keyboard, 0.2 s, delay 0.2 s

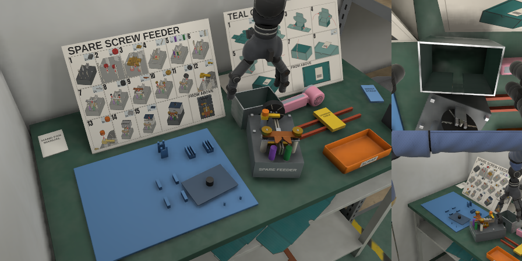R 182 623 837, 0 100 0, 95 0 31, 138, tips 0 -81 177, 15 79 178, -15 79 178. Base. Camera 734, 0 69 73, 100 0 0

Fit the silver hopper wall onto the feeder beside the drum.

> d4 f8
